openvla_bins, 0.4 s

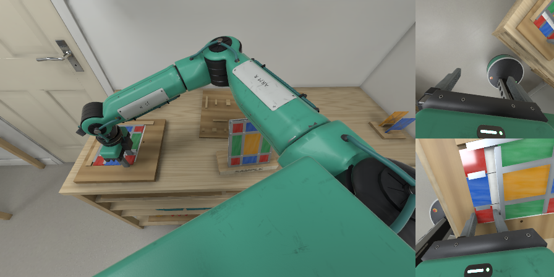R -298 76 594, 0 62 79, -3 -79 62, 39. L -508 148 232, 0 62 79, 88 -37 29, 110. Base. Head -28 52. Camera 549, 0 -62 -79

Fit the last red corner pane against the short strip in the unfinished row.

127 128 128 128 128 128 125 128 128 128 128 128 128 255 128 128 128 128 128
